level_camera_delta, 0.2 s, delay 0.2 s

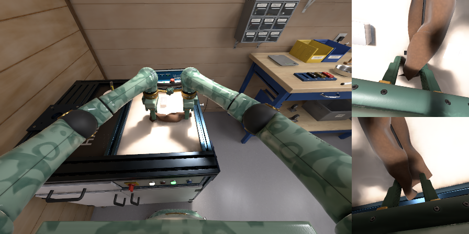R 57 465 428, -1 100 -5, 3 5 100, 38. L -114 466 428, 0 100 -6, -3 -6 -100, 39. Base. Head 0 49. Camera 1388, 0 75 66, 100 0 0

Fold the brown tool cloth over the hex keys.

R500499512497501500518 L500499510498500500517 B500500500 E500500
